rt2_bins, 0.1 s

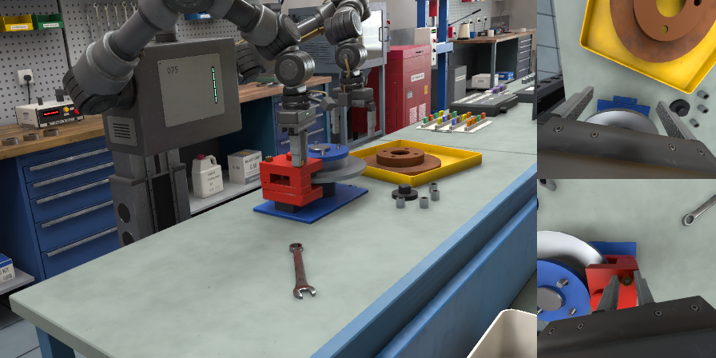R 476 -1 145, 0 0 -100, 24 -97 0, 26. L 421 323 142, 0 0 -100, 100 -7 0, 110. Base. Camera 1210 -950 459, -63 72 -29, 76 64 -7

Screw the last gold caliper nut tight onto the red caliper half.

0 127 128 128 127 128 170 194 128 128 128 128 128 128 1 128 128 128
